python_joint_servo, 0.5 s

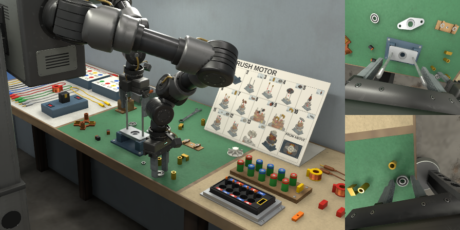R joints 72 39 -125 120 -54 -34 58, 321 -276 899, 0 0 -100, -96 -27 0, 42. L joints 90 -11 -113 100 -67 -4 29, 379 -46 1024, 0 0 -100, 15 -99 0, 101. Torso joints 928. Base. Camera -479 -1361 1678, 57 72 -40, 79 -61 1
right.servo_j([1.264, 0.686, -2.183, 2.096, -0.943, -0.591, 1.020])
right.gripper.move(0.042)
left.servo_j([1.576, -0.191, -1.980, 1.754, -1.167, -0.064, 0.505])
left.gripper.move(0.101)
torso.move(0.928)
base.move(0.000, 0.000, 0.000)

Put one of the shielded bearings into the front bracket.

right.servo_j([1.272, 0.687, -2.182, 2.107, -0.952, -0.589, 1.031])
right.gripper.move(0.027)
left.servo_j([1.584, -0.190, -1.973, 1.759, -1.170, -0.059, 0.510])
